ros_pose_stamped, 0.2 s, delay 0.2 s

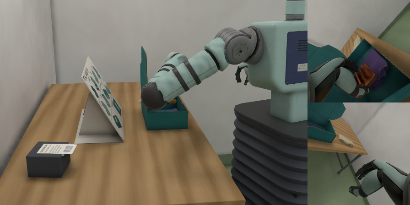R 431 -115 152, 9 2 -100, 98 18 9, 28, tips 12 19 105, 18 60 105, 4 60 106. L 420 288 119, 2 12 -99, -99 17 1, 39, tips 13 -13 105, 17 -64 105, 3 -64 105. Base. Camera -988 999 600, 87 -40 -30, -42 -91 0
right_pose: {position: {x: 0.4313, y: -0.1154, z: 0.1522}, orientation: {x: 0.639, y: 0.768, z: 0.036, w: 0.029}}
right_gripper: {position: 0.0283}
right_thumb: {thumb_x: 0.0123, thumb_y: 0.0191, thumb_z: 0.1047}
right_index: {index_x: 0.0178, index_y: 0.0599, index_z: 0.1054}
right_middle: {middle_x: 0.0036, middle_y: 0.0599, middle_z: 0.1058}
left_pose: {position: {x: 0.4199, y: 0.2879, z: 0.1190}, orientation: {x: -0.644, y: 0.763, z: 0.042, w: 0.046}}
left_gripper: {position: 0.0387}
left_thumb: {thumb_x: 0.0125, thumb_y: -0.0130, thumb_z: 0.1046}
left_index: {index_x: 0.0167, index_y: -0.0644, index_z: 0.1052}
left_middle: {middle_x: 0.0033, middle_y: -0.0644, middle_z: 0.1052}
base: {forward: 0.0000, left: 0.0000, turn_left: 0.000}

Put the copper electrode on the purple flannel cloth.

right_pose: {position: {x: 0.4311, y: -0.1160, z: 0.1522}, orientation: {x: 0.639, y: 0.768, z: 0.036, w: 0.029}}
right_gripper: {position: 0.0282}
right_thumb: {thumb_x: 0.0124, thumb_y: 0.0187, thumb_z: 0.1048}
right_middle: {middle_x: 0.0036, middle_y: 0.0603, middle_z: 0.1054}
left_pose: {position: {x: 0.4892, y: 0.2592, z: 0.0982}, orientation: {x: -0.664, y: 0.743, z: 0.058, w: 0.064}}
left_gripper: {position: 0.0239}
left_thumb: {thumb_x: 0.0153, thumb_y: -0.0486, thumb_z: 0.0933}
left_index: {index_x: 0.0166, index_y: -0.0405, index_z: 0.0982}
left_middle: {middle_x: 0.0038, middle_y: -0.0518, middle_z: 0.1019}
base: {forward: 0.0001, left: 0.0001, turn_left: 0.000}
